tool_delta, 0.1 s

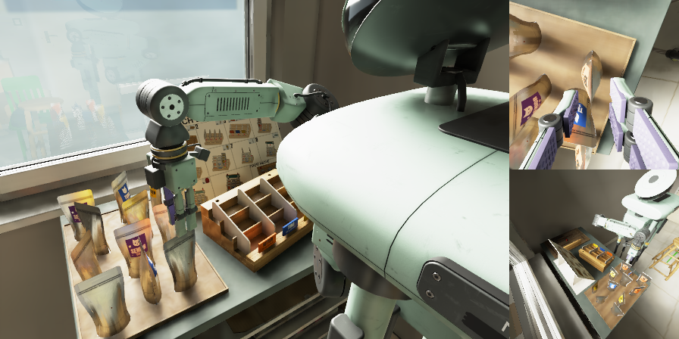R -153 394 511, 0 100 0, 74 0 -67, 31. Base. Camera 585, 0 48 88, 100 0 0

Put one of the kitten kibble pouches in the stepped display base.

R495498503501499500500 B500500500
